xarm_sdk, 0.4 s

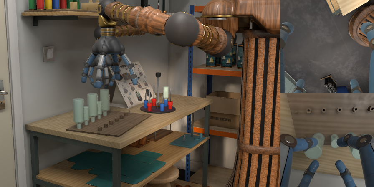R 740 -90 1025, -1 -4 -100, 79 61 -3, 69, tips 0 -44 179, 44 0 179, 0 44 179, -44 0 179. L 503 448 1135, 0 0 -100, 0 -100 0, 195, tips 0 110 179, 110 0 179, 0 -110 179, -110 0 179. Base. Camera -25 1847 1357, 27 -95 -18, -96 -27 0
right.set_servo_cartesian([739.9, -90.1, 1025.2, -178.0, 1.5, 127.5])
right.set_gripper_position(298)
right.move_thumb(0.0, -44.2, 178.7)
right.move_index(44.4, -0.2, 178.9)
right.move_middle(0.0, 43.9, 178.7)
right.move_ring(-44.1, 0.0, 178.6)
left.set_servo_cartesian([503.0, 447.7, 1135.2, -180.0, 0.2, 0.0])
left.set_gripper_position(850)
left.move_thumb(0.0, 109.7, 178.8)
left.move_index(109.8, 0.0, 178.8)
left.move_middle(0.0, -109.7, 178.9)
left.move_ring(-109.8, 0.0, 178.8)
base.move(0.0, 0.0, 0.0)

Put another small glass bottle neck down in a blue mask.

right.set_servo_cartesian([760.4, -66.0, 977.3, -177.9, 2.1, 129.5])
right.move_thumb(0.0, -44.3, 178.7)
right.move_index(44.3, -0.2, 179.0)
right.move_middle(0.0, 44.1, 178.7)
right.move_ring(-44.2, 0.0, 178.5)
left.set_servo_cartesian([502.8, 447.0, 1135.4, -180.0, 0.1, 0.0])
